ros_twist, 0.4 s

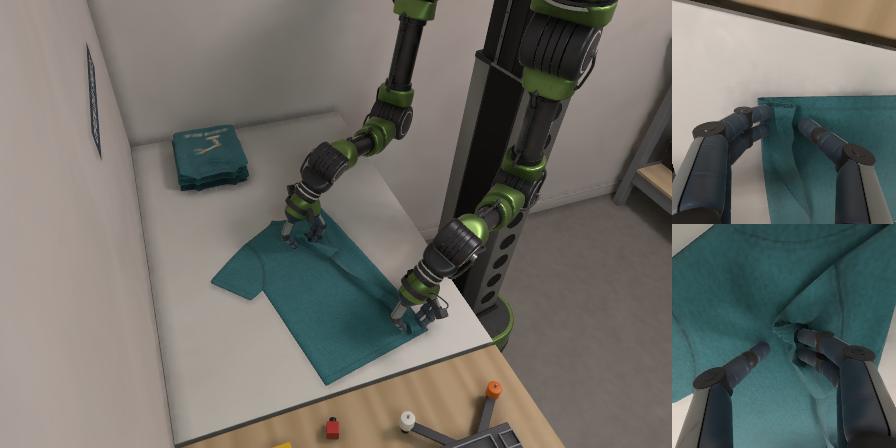R 526 -14 825, 0 0 -100, -100 0 0, 30, tips 0 -24 146, 12 23 147, -12 23 146. L 432 330 826, 0 0 -100, 100 -9 0, 30, tips 0 24 146, 12 -23 146, -12 -23 146. Base. Camera 953 839 1791, -38 -62 -69, -86 50 2

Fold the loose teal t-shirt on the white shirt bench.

right_twist: {linear: {x: 0.057, y: 0.001, z: -0.001}, angular: {x: 0.00, y: 0.00, z: 0.00}}
right_gripper: {position: 0.030}
right_thumb: {thumb_x: 0.000, thumb_y: 0.000, thumb_z: 0.000}
right_index: {index_x: 0.000, index_y: 0.000, index_z: 0.000}
right_middle: {middle_x: 0.000, middle_y: 0.000, middle_z: 0.000}
left_twist: {linear: {x: 0.049, y: -0.001, z: -0.001}, angular: {x: 0.00, y: 0.00, z: 0.00}}
left_gripper: {position: 0.030}
left_thumb: {thumb_x: 0.000, thumb_y: 0.000, thumb_z: 0.000}
left_index: {index_x: 0.000, index_y: 0.000, index_z: 0.000}
left_middle: {middle_x: 0.000, middle_y: 0.000, middle_z: 0.000}
cmd_vel: {linear: {x: 0.000, y: 0.000}, angular: {z: 0.000}}
